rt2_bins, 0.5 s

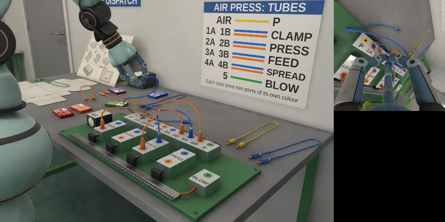R 358 -183 169, 39 -35 -85, 1 -92 39, 9, tips 0 -17 146, 10 1 144, -10 2 145. Base. Camera -382 -778 406, 78 52 -34, 55 -83 0

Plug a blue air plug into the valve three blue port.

0 117 60 128 68 133 89 255 128 128 128 128 128 128 128 128 128 128 128 128
